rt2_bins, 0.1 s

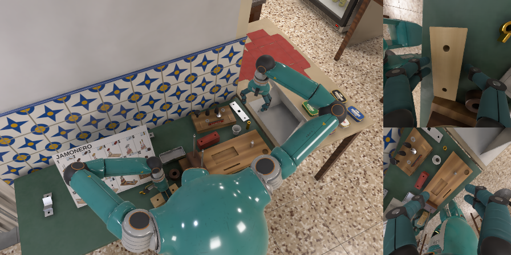R 359 -398 348, 1 1 -100, -73 -69 -1, 68, tips 0 -43 145, 12 42 147, -12 42 147. L 250 94 39, -23 -4 -97, 96 16 -23, 65, tips 0 42 146, 12 -41 147, -12 -41 147. Base. Camera -273 183 1336, 52 -23 -82, -41 -91 -1

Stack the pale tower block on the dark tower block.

0 128 128 128 128 128 128 117 128 128 128 128 128 128 128 128 128 128 128 128 128 128 128 169 128 125 128 128 131 128 128 131 128 128 128 128
